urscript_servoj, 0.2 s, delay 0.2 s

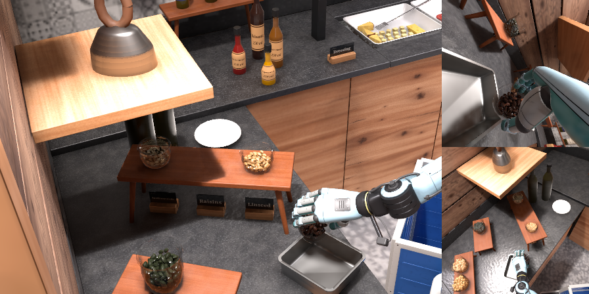R joints 47 -25 19 119 -71 39 55, 466 -442 123, -35 -47 -81, 46 -84 28, 83, tips 18 7 148, 25 109 149, 5 105 149, -15 102 145, -33 104 130. Camera 1592 -116 1275, -71 -37 -60, -42 91 -7
servoj([0.8138, -0.4450, 0.3278, 2.0728, -1.2446, 0.6872, 0.9644])
rq_move(70)
set_thumb([0.018, 0.007, 0.148])
set_index([0.025, 0.109, 0.149])
set_middle([0.005, 0.105, 0.149])
set_ring([-0.015, 0.102, 0.145])
set_little([-0.033, 0.104, 0.130])

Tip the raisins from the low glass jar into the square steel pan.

servoj([0.6853, -0.4218, 0.3720, 2.0844, -1.4726, 0.8329, 0.8848])
rq_move(104)
set_thumb([0.019, 0.038, 0.145])
set_index([0.024, 0.091, 0.149])
set_middle([0.005, 0.094, 0.148])
